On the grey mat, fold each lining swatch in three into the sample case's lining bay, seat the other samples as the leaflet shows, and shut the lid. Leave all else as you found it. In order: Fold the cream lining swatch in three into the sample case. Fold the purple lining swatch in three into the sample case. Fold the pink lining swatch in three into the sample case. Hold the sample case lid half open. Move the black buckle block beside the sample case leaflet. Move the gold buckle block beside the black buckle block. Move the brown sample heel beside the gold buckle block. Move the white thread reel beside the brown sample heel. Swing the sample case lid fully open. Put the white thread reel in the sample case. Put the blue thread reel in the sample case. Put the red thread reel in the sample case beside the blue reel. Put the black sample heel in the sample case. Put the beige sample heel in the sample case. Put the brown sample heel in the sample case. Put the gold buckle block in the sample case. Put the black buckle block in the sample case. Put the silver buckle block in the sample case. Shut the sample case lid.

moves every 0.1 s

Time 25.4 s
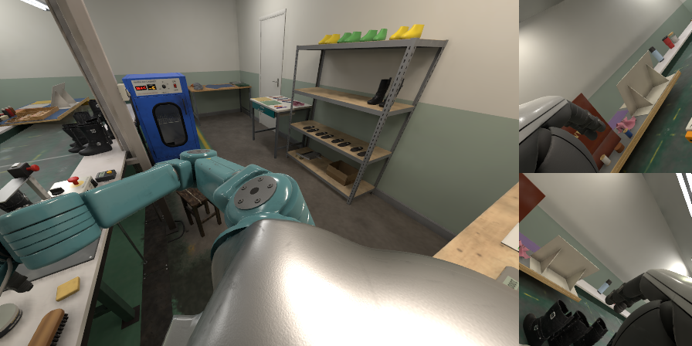C534 R391570284448585503415448506096t515488623i521606624m504606625e462562348 L382570192454589504588547494096t515512623i521394624m504394625e441558119 E414534

B504497419
B503496418
B503496418
B503496418
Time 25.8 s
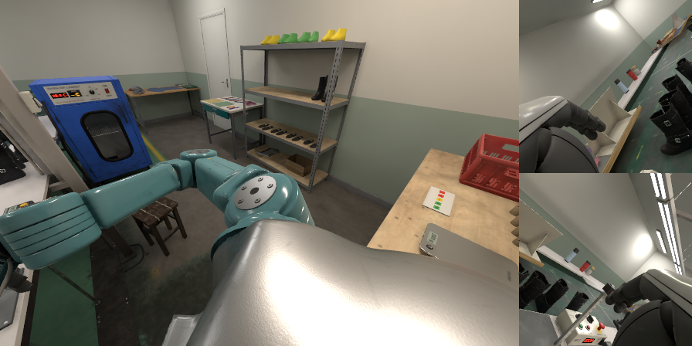C534 R391570284448585503415448506096t515488623i521606624m504606625e462562348 L382570191454589504588546494096t515512623i521394624m504394625e441558119 E414534

B504496419
B504496421
B503496424
B503496426
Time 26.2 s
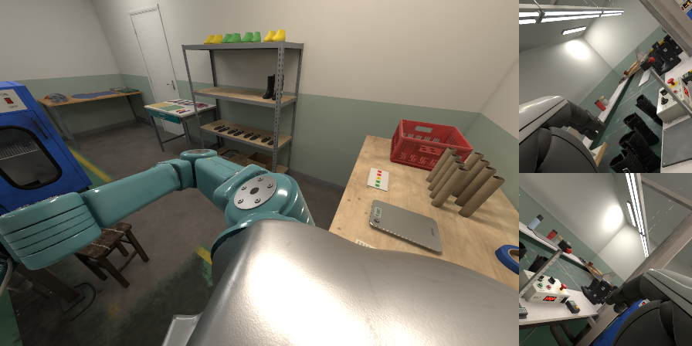C534 R391570284448585503415448506096t515488623i521606624m504606625e462562348 L382570192454589504588546494096t515512623i521394624m504394625e442558119 E414534

B503497429
B503497433
B503497437
B502497441
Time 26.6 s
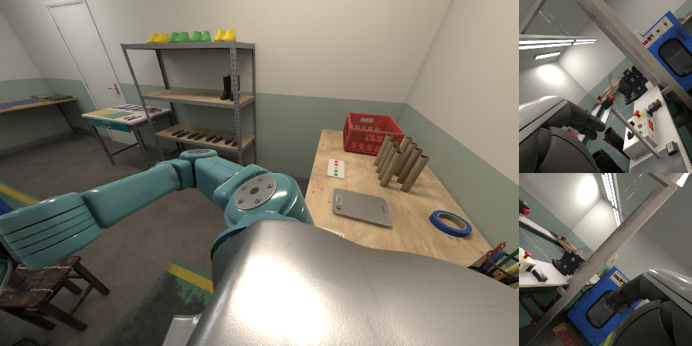C534 R391570284448585503415448506096t515488623i521606624m504606625e462562348 L382570192454589504588547494096t515512623i521394624m504394625e441558119 E414534

B502498446
B502498452
B502498458
B502498464
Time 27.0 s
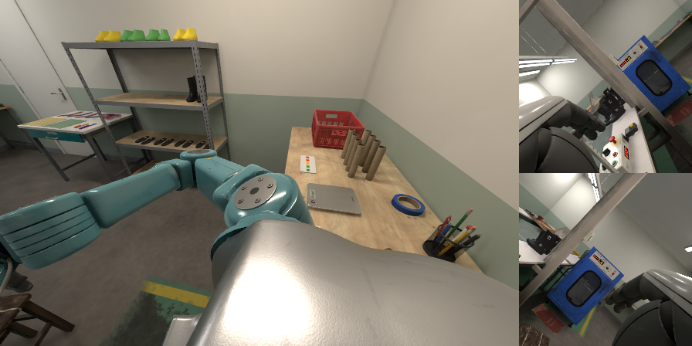C534 R391570284448585503415448506096t515488623i521606624m504606625e462562348 L382570192454589504588547494096t515512623i521394624m504394625e441558119 E414534

B501498470
B501499476
B501500482
B501500489
